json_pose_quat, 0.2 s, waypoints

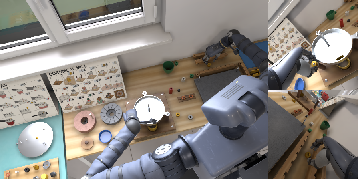R 544 -411 48, 0 0 -100, 26 97 0, 36, tips 15 22 124, 24 73 125, 7 72 125, -10 40 66, -22 39 59. L 395 224 121, 0 0 -100, -96 29 0, 16, tips 14 -32 124, 24 -61 125, 9 -63 125, -10 -40 61, -21 -39 55. Base. Camera -46 341 1307, 46 -15 -88, -47 -88 -9
{"right": {"position": [0.544, -0.411, 0.048], "rotation": [0.000, -0.129, -0.992, -0.002], "gripper": 0.036, "thumb": [0.015, 0.022, 0.124], "index": [0.024, 0.073, 0.125], "middle": [0.007, 0.072, 0.125], "ring": [-0.010, 0.040, 0.066], "little": [-0.022, 0.039, 0.059]}, "left": {"position": [0.395, 0.224, 0.121], "rotation": [0.000, -0.595, 0.804, 0.003], "gripper": 0.016, "thumb": [0.014, -0.032, 0.124], "index": [0.024, -0.061, 0.125], "middle": [0.009, -0.063, 0.125], "ring": [-0.010, -0.040, 0.061], "little": [-0.021, -0.039, 0.055]}, "base": [0.000, 0.000, 0.000]}

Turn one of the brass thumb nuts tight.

{"right": {"position": [0.543, -0.410, 0.048], "gripper": 0.035, "thumb": [0.015, 0.021, 0.125], "index": [0.024, 0.073, 0.126], "middle": [0.007, 0.072, 0.126]}, "left": {"position": [0.395, 0.224, 0.120], "rotation": [-0.003, -0.333, 0.943, 0.001], "gripper": 0.001, "thumb": [0.018, -0.053, 0.116], "index": [0.022, -0.050, 0.121], "middle": [0.006, -0.052, 0.121], "ring": [-0.010, -0.041, 0.058], "little": [-0.021, -0.041, 0.052]}, "base": [0.000, 0.000, 0.001]}
